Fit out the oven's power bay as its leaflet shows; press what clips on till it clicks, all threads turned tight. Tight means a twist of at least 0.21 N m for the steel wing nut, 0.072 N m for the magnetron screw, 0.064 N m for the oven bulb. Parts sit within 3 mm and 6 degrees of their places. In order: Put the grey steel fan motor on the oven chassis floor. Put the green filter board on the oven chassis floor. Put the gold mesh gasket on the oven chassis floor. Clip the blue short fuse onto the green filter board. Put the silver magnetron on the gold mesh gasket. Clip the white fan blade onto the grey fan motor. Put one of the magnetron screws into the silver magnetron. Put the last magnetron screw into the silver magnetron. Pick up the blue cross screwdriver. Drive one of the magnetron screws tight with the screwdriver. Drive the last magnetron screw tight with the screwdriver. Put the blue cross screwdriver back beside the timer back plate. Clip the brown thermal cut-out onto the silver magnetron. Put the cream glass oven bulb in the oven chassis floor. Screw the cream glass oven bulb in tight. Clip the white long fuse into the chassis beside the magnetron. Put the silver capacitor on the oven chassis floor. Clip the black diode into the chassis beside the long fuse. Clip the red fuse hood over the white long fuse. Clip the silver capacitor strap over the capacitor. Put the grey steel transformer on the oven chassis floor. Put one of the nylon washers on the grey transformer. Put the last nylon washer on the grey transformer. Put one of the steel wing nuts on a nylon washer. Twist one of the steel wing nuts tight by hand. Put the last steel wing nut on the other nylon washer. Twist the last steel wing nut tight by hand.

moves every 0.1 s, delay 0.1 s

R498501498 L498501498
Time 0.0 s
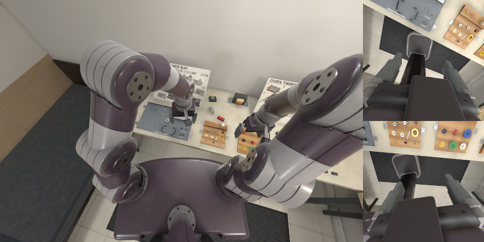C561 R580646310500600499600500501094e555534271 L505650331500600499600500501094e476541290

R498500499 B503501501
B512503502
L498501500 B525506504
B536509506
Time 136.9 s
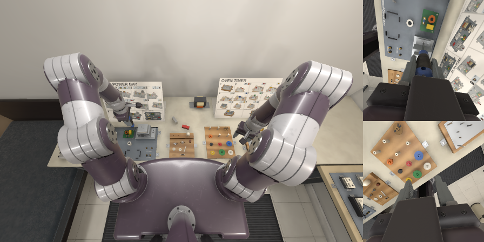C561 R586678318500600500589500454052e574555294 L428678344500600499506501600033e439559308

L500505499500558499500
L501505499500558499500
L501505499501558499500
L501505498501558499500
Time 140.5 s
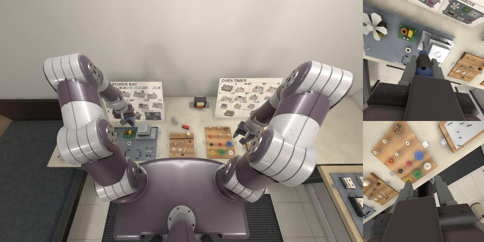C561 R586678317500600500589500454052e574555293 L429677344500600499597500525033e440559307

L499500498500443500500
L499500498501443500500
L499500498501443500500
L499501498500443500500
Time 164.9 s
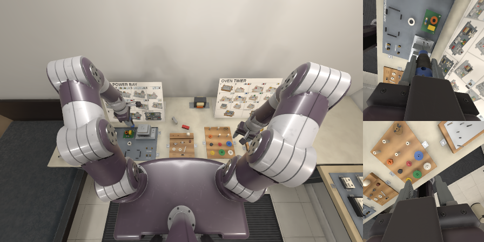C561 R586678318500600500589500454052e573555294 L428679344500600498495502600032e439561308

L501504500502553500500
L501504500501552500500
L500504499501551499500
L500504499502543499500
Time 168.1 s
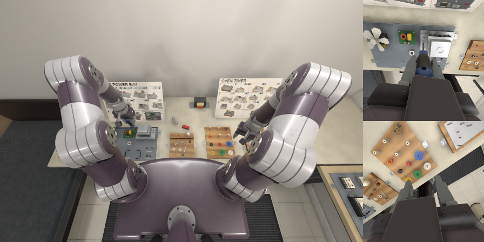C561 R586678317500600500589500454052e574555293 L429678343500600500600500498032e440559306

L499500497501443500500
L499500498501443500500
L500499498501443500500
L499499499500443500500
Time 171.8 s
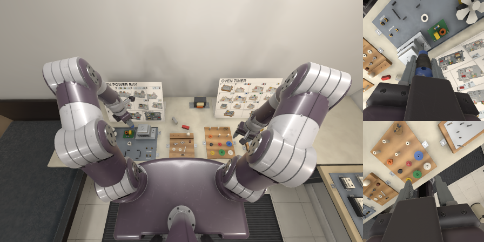C561 R586678317500600500589500454052e574555293 L427679343501600500431501572032e438560306

L500500498499500501500
L500496498499499501500
L500486498499499501500
L500474497
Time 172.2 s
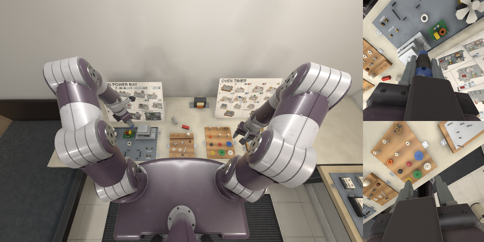C561 R586678317500600500589500454052e574555293 L427679342501600499430501572032e439560306

L501464497
L501456498
L506452498
L514452498
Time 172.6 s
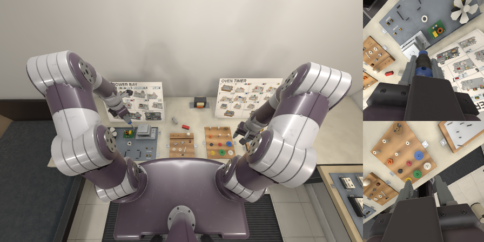C561 R586678317500600500589500454052e574555293 L428664343500600499430500571032e442551298

L529461499
L542474499500501499500
L550492498501502499500
L551509498501502499500
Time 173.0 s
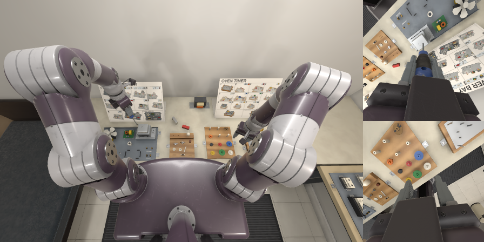C561 R586678317500600500589500454052e574555293 L439648343500600499430500572032e450542288

L539528499
L525543499
L512549499
L504546498
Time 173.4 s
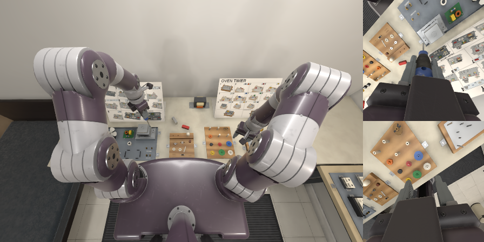C561 R586678318500600500589500454052e573555293 L455658343500600499432500573032e456546294

L500537498
L500526497
L500514497
hold
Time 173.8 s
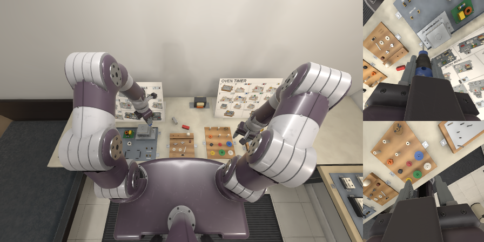C561 R586678317500600500589500454052e574555293 L456674342500600499432500573032e456555303

hold
hold
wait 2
L495505499500507500500
L491510500499514500500
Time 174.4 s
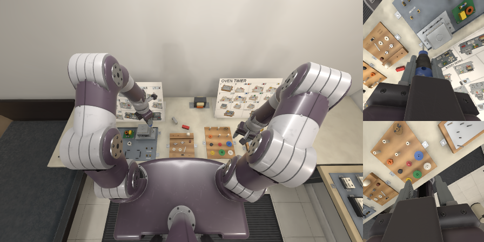C561 R586678317500600500589500454052e574555293 L456675342500600500433500574032e456556304

L493511500499510500500
L497509499500505500500
L499505497501513500500
L499505498501526500500
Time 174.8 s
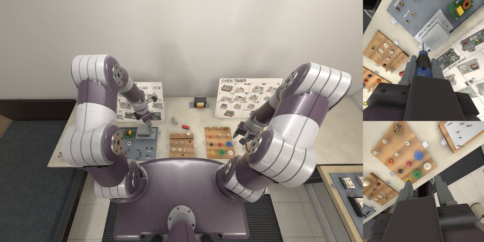C561 R586678317500600500589500454052e574555293 L454678343501600499443502582032e455558307

L499504500500539500500
L499504500500549500500
L500504501500554500500
L500504501500555500500
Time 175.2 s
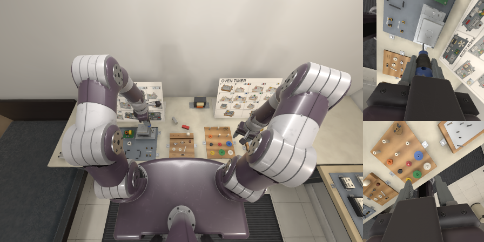C561 R586678318500600500589500454052e573555294 L454678344501600499494501600032e454559307

L500504499501555500500
L501504499501555500500
L502504500500555500500
L502504500500555500500
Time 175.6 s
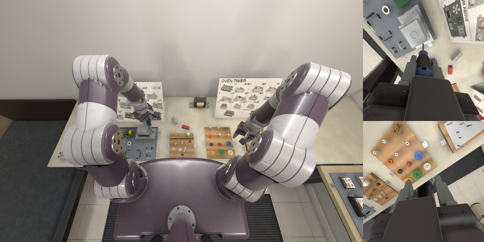C561 R586678318500600500589500454052e573555294 L454678345500600499569500572032e455559308

L502504498501556500500
L503504497501556500500
L503504498500555500500
L501504498500555499500
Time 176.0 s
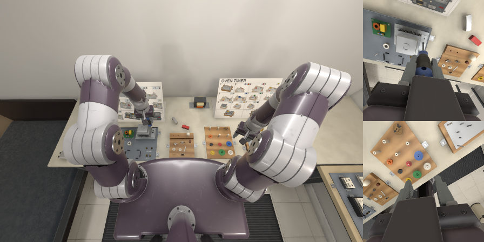C561 R586678318500600500589500454052e573555294 L456678345500600499600500498032e456559308

L501504497500555499500
L501504495501555499500
L500504495501555499500
L501504496500555500500
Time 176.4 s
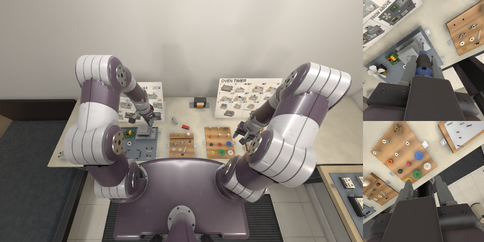C561 R586678318500600500589500454052e573555294 L456678344500600499558500418032e456559307

L500504496500555500500
L500504495500555500500
L498504496500555499500
L497504496500553499500
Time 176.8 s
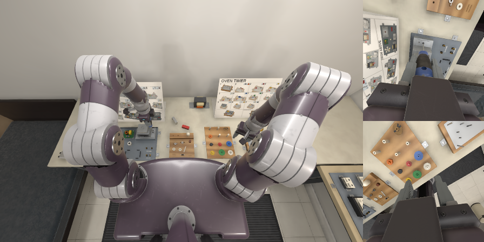C561 R586678318500600500589500454052e573555294 L457679343500600499490499401032e456559307

L499504497500545500500
L498504496501534500500
L499504497501519500500
hold
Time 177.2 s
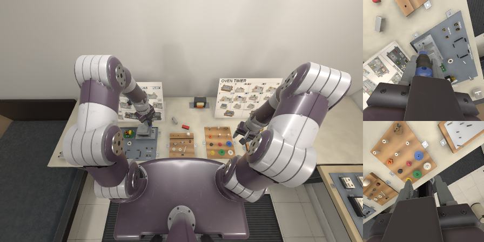C561 R586678318500600500589500454052e573555294 L456679343501600499428500431032e456558307

hold
L499504498
hold
L499500498
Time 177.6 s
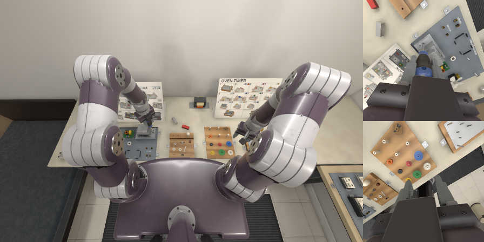C561 R586678318500600500589500454052e573555294 L456679343500600499426499432032e456558307

L499497498500498500500
L500496499500487500500
L500498499500473500500
L501499499500459500500
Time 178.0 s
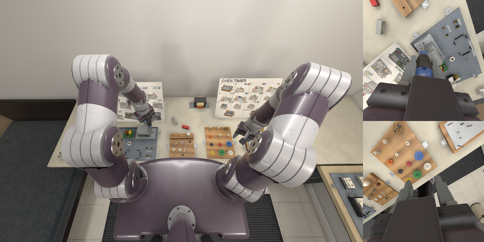C561 R586678317500600500589500454052e574555293 L456678342500600499432499427032e456557306

L501500500500449500500
L501500501500444500500
L500501501500443500500
L500501500500444500500
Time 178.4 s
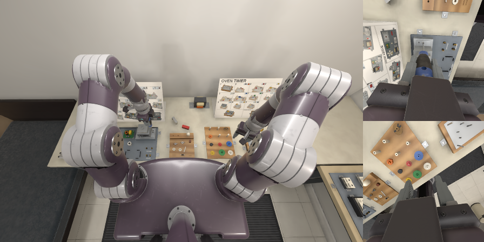C561 R586678317500600500589500454052e574555293 L457677343500600499498499400032e456558306

L499500500500443500500
L498500500500443500500
L498500500500443500500
L498500500500443500500
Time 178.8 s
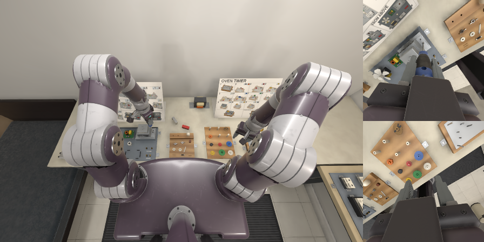C561 R586678317500600500589500454052e574555293 L456677344500600499574499433032e456558306

L497501500500444500500
L497501500500443500500
L497500499500443500500
L497500498500443500500
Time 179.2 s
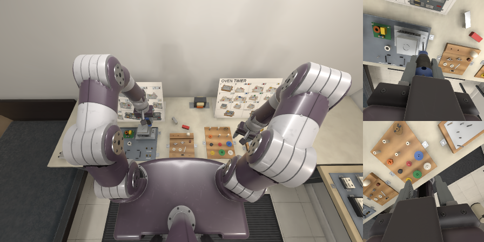C561 R586678317500600500589500454052e574555293 L455678345500600499599500512032e456558307

L497500497500443500500
L497500497500443500500
L498500497500443501500
L499501496500443501500
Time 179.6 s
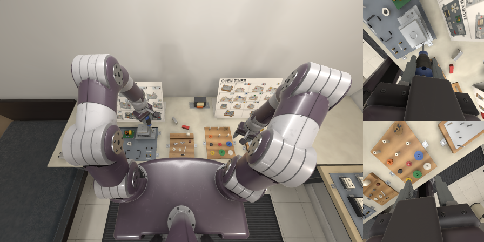C561 R586678317500600500589500454052e574555293 L454677344500600499546501589032e455558307

L499501494501443500500
L499500494501443500500
L499500495500445500500
L500501496500454500500
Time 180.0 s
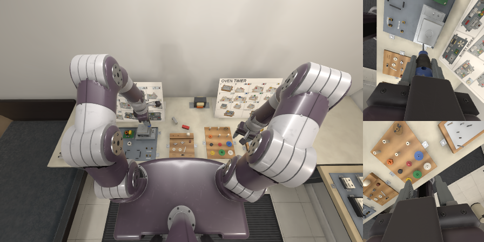C561 R586678317500600500589500454052e574555293 L454678343500600500473500596032e455558306

L500501497500466500500
L500503498500481500500
L500506498500496500500
L500505499500512500500
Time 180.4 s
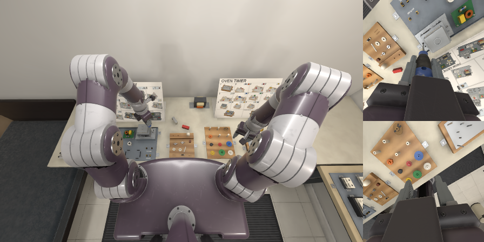C561 R586678317500600500589500454052e574555293 L454678343500600499428501570032e455558306

L500504500500527500500
L500504501500542500500
L499504500501552499500
L499504500501557499500
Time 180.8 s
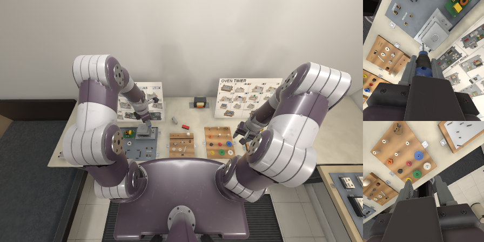C561 R586678318500600500589500454052e573555294 L454679344499600498458501591032e455559308

L500504501500558499500
L500504501500558499500
L501504501500558499500
L503504499501558500500
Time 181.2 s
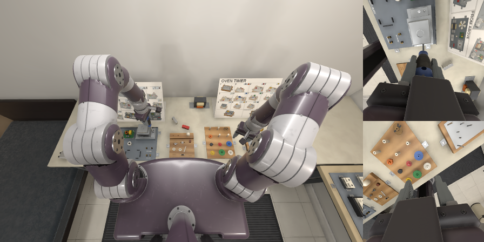C561 R586678318500600500589500454052e574555293 L454679345500600499540501591032e455559308

L504504498501558500500
L502504498500558499500
L503504499499558499500
L502504498499558499500
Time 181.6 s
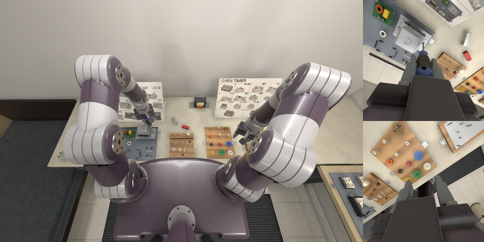C561 R586678318500600500589500454052e573555294 L455679345499600500596501529032e456559308

L502504496500559499500
L502504495500558499500
L502504495500558500500
L502504496499558500500
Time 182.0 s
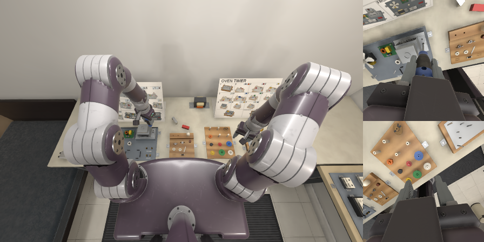C561 R586678317500600500589500454052e573555293 L456679345500600500584500446032e456559308

L499504496499558499500
L499504494500558499500
L499504494500558500500
L498504495500559500500
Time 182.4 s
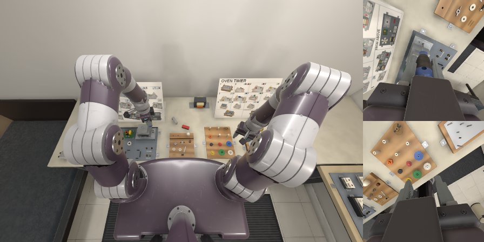C561 R586678318500600500589500454052e573555293 L457679343500600500504500400032e456558307

L497505495500557500500
L497504496500547500500
L498504497500536501500
L499504498500520501500
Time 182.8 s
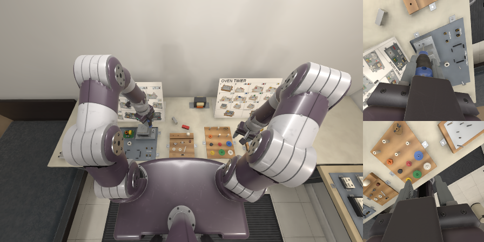C561 R586678318500600500589500454052e573555294 L456679343501600499440500420032e456558307

hold
L498504497501502500500
hold
hold
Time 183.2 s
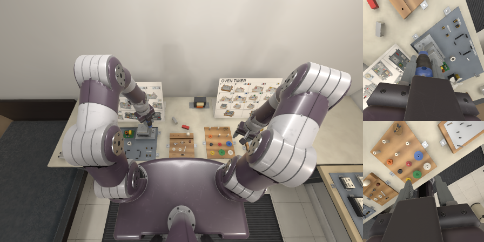C561 R586678318500600500589500454052e573555294 L456679342500600499427500432032e456558307

L499501498
L500497499500498501500
L500496499500488501500
L499497499500474500500
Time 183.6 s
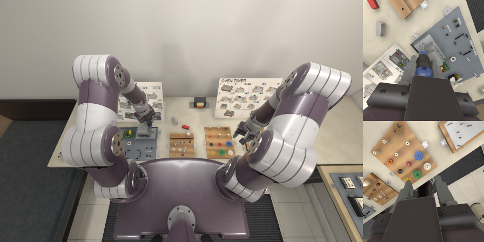C561 R586678317500600500589500454052e573555293 L456678342500600499427500431032e456558306

L501499499500460500500
L501500500500449500500
R500501498 L501500501500445500500
L500500501500444500500
